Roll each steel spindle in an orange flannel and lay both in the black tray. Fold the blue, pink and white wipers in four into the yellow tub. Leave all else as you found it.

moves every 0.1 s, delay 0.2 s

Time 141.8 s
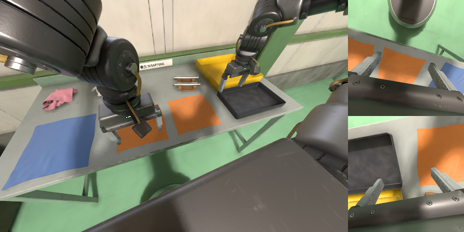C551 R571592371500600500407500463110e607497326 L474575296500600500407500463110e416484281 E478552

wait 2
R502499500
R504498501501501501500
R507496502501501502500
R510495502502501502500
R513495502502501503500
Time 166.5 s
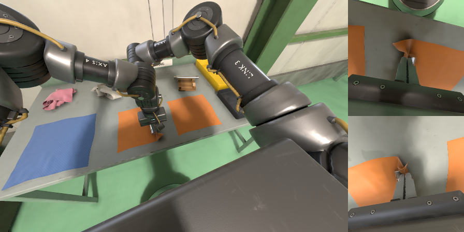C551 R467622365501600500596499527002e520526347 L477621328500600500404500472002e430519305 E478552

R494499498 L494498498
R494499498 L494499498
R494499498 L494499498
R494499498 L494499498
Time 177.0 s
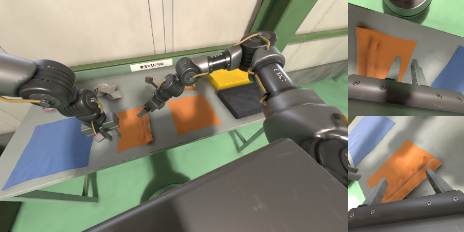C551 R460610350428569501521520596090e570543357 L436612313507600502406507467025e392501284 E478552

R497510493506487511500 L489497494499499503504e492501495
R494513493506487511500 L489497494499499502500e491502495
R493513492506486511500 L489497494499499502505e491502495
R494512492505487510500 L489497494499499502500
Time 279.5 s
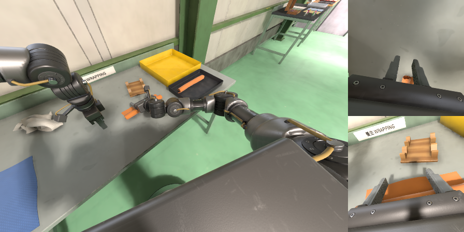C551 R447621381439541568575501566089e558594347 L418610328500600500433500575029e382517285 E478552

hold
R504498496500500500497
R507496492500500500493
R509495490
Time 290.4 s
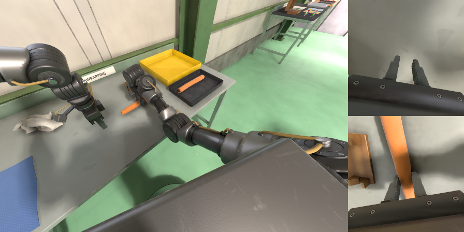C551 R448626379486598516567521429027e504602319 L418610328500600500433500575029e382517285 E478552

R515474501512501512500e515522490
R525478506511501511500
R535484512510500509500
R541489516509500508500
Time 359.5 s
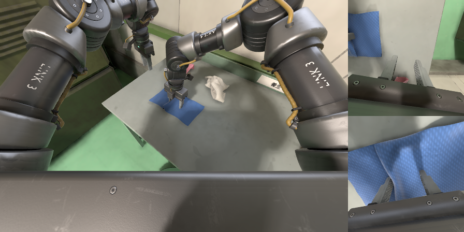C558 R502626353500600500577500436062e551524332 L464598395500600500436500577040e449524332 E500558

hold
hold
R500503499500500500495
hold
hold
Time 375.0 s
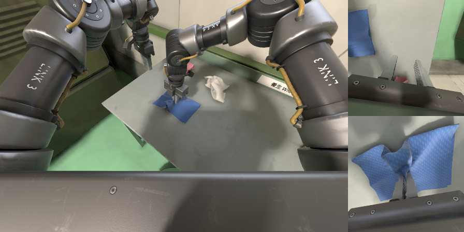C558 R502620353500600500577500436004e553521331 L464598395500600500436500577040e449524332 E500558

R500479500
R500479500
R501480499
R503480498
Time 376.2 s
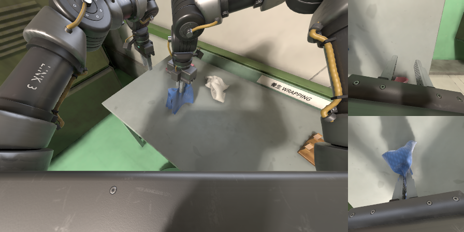C558 R508596349500600500577500436004e560503325 L464598395500600500436500577040e449524332 E500558

R505493497
R502496498
hold
hold
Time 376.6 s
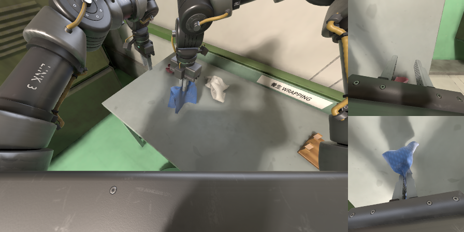C558 R510592347500600500577500436004e564500323 L464598395500600500436500577040e449524332 E500558

R500500500
hold
hold
hold
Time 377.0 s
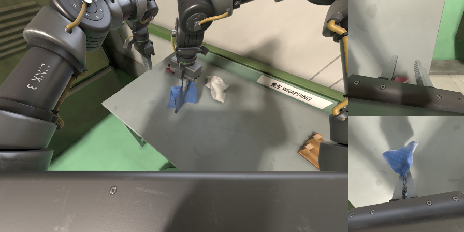C558 R510592347500600500577500436004e564500323 L464598395500600500436500577040e449524332 E500558

hold
hold
hold
hold
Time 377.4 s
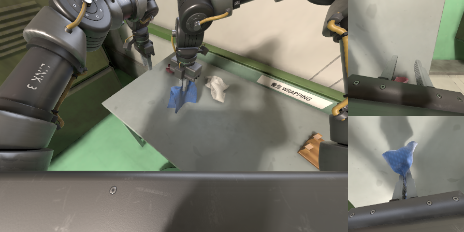C558 R510592347500600500577500436004e564500323 L464598395500600500436500577040e449524332 E500558

hold
hold
hold
hold
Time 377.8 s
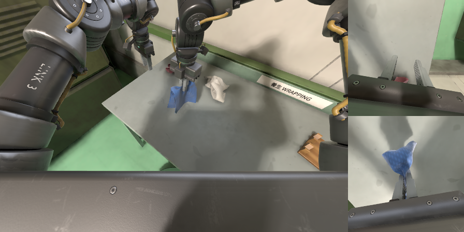C558 R510592347500600500577500436004e564500323 L464598395500600500436500577040e449524332 E500558

hold
hold
hold
hold
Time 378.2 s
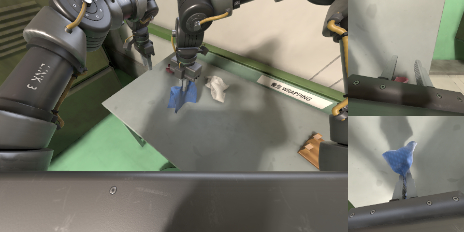C558 R510592347500600500577500436004e564500323 L464598395500600500436500577040e449524332 E500558

B500500497
B500500489
B501500478
R502500500 L502500500 B501500465
B500500452
L503500500 B500500442
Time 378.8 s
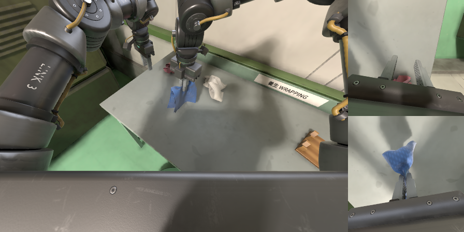C558 R510592347500600500577500436004e564500323 L464598395500600500436500577040e450524332 E500558

R502499498 B500500436
L501499499 B501500429
B501500425
B501500422
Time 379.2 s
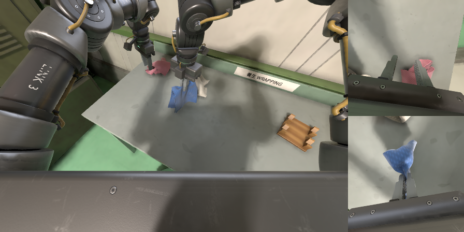C558 R511592347500600499577500436004e564500323 L465598395500600500436500577040e450525332 E500558

R501500500 L501499500 B501500422
B501500424
B501500428
L499500500 B501500435
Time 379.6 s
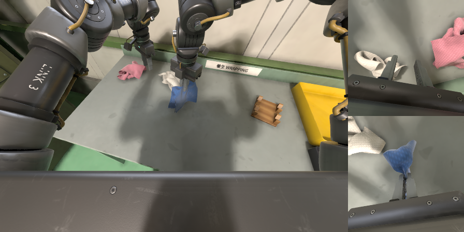C558 R511592347500600499577500436004e564500323 L465598395500600500436500577040e450525332 E500558

B501500442
B501500452
B501500463
R499500500 L498500499 B501500475
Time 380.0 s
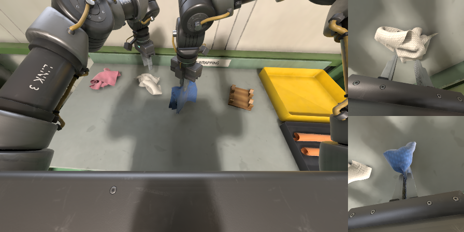C558 R511592347500600500577500436004e564500323 L465598395500600500436500577040e450525332 E500558

R498500500 B501501488
R497500500 L497499500
hold
L499500500
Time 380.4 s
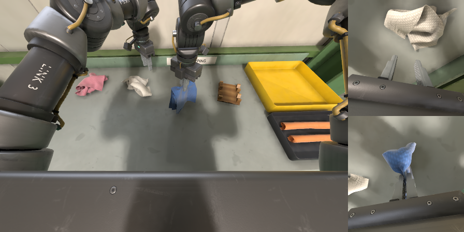C558 R510592347499600500577500436004e564500323 L464598395500600500436500577040e449525332 E500558

hold
hold
hold
hold
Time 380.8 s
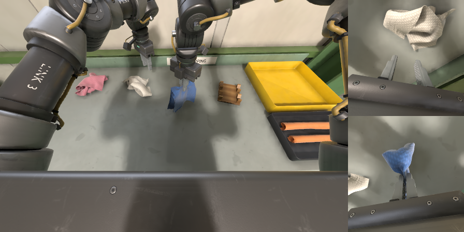C558 R510592347500600500577500436004e564500323 L464598395500600500436500577040e449524332 E500558

B500500500
hold
hold
hold
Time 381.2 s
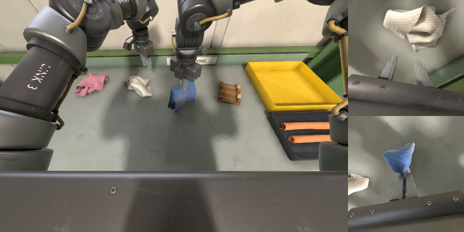C558 R510592347500600500577500436004e564500323 L464598395500600500436500577040e449525332 E500558

hold
hold
hold
hold
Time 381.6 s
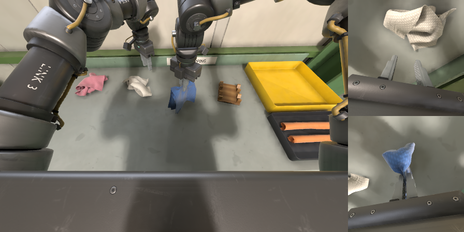C558 R510592347500600500577500436004e564500323 L464598395500600500436500577040e449525332 E500558

hold
hold
hold
hold
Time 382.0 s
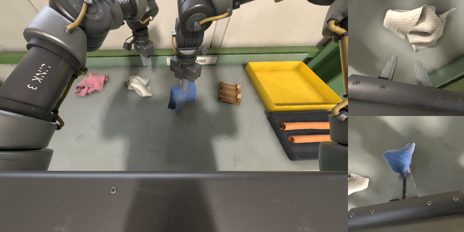C558 R510592347500600500577500436004e564500323 L464598395500600500436500577040e449525332 E500558

hold
hold
hold
hold
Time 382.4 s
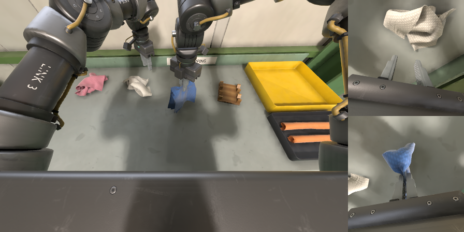C558 R510592347500600500577500436004e564500323 L464598395500600500436500577040e449525332 E500558

hold
hold
hold
hold
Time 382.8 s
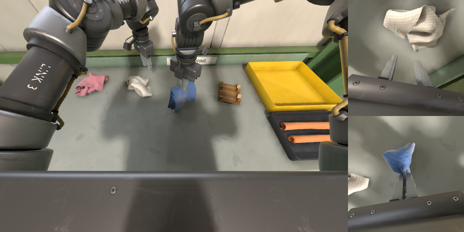C558 R510592347500600500577500436004e564500323 L464598395500600500436500577040e449525332 E500558

hold
hold
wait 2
R510496501500498500500
R522491503500496500500
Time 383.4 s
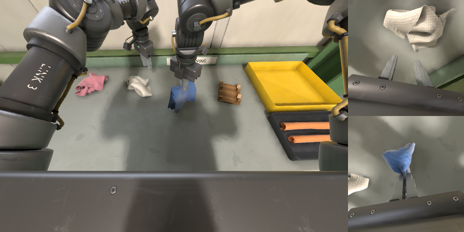C558 R510592347500600500577500436004e564500323 L464598395500600500436500577040e449525332 E500558

R535486505500495500500
R542484505500493500500
R546482506500492500500
R546483506500492499500e533486484
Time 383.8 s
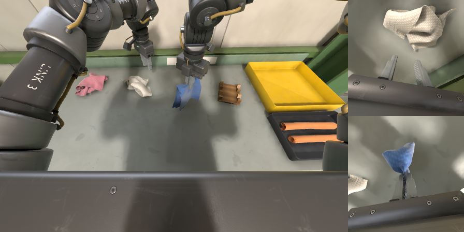C558 R518589348500600500580500440004e571497321 L464598395500600500436500577040e449525332 E500558

R547486506500492498500
R548489506499493496500
R550493507499493494500
R550497507498493493500
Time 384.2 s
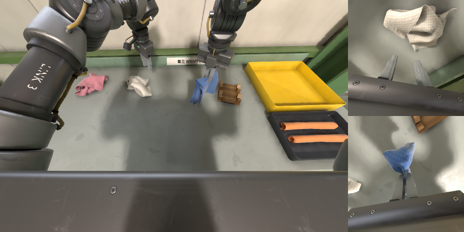C558 R538582351501600500586499450004e586492315 L464598395500600500436500577040e449525332 E500558

R550499507498494493500e511495492
R551500507498494492500e510495492
R551499506499494492500e509496493
R551499506499493492500
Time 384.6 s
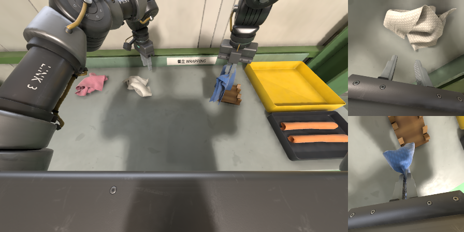C558 R559581353509600497591491459004e593490311 L464598395500600500436500577040e449524332 E500558

R551499507498493492500
R551499507498494492500
R550499507498494492500
R550499507499493492500
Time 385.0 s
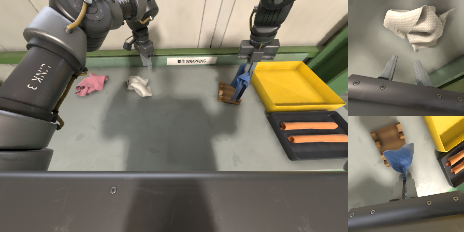C558 R580580356520598497592480468004e597490309 L464598395500600500436500577040e449525332 E500558

R551499507499493492500
R551499507499494492500
R550499507498494492500
R550500507498493492500
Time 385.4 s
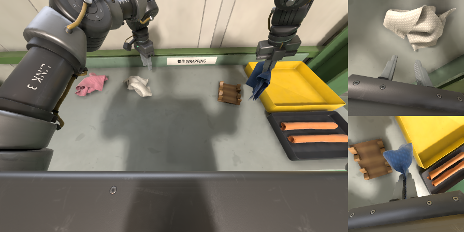C558 R602580359531595497592469477004e601491308 L464598395500600500436500577040e449524332 E500558

R551500507498493492500
R551499507499493491500
R551499507499493491500
R550499508498493492500
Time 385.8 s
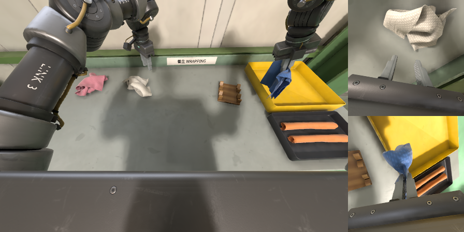C558 R623580362541591497590459487004e608496308 L464598395500600500436500577040e449524332 E500558

R550499508498494492500
R550499508499494492500
R550501507499495493500
R550502507499496495500
